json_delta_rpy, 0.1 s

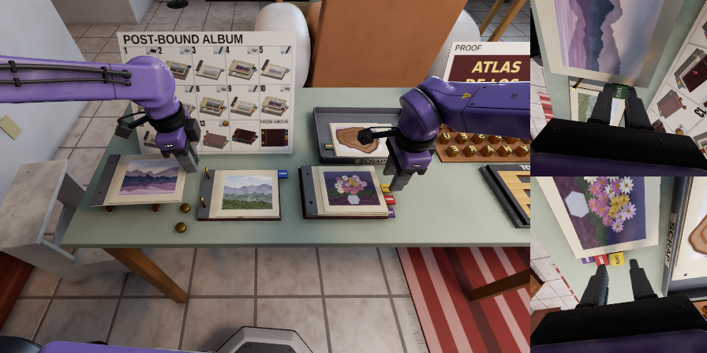R 499 -268 60, 1 -11 -99, 100 8 0, 35. L 494 202 86, 1 -11 -99, 99 12 0, 23. Base. Head 4 53. Camera 124 5 545, 60 4 -80, 7 -100 0

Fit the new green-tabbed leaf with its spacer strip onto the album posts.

{"left": {"position": {"x": 0.3, "y": -5.9, "z": 0.3}, "grip": 0.14}}
